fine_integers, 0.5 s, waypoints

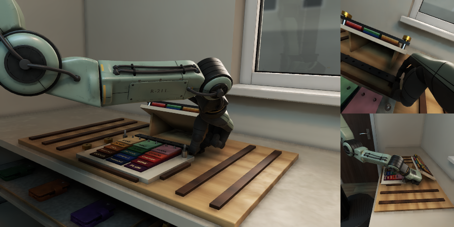R 565 -381 25, 10 30 -95, 95 -31 1, 7, tips 23 37 129, 25 74 131, 8 52 83, -13 48 74. Camera -167 -533 277, 93 31 -20, 32 -95 3
56462,-38145,2488,-23726,-17249,-3864,722,2288,3656,12866,2483,7401,13056,813,5175,8298,-1349,4845,7397

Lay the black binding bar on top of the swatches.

56318,-38715,2741,-23723,-17252,-3863,0,2337,4509,12523,2544,6554,12684,814,5165,7728,-1351,5009,6891
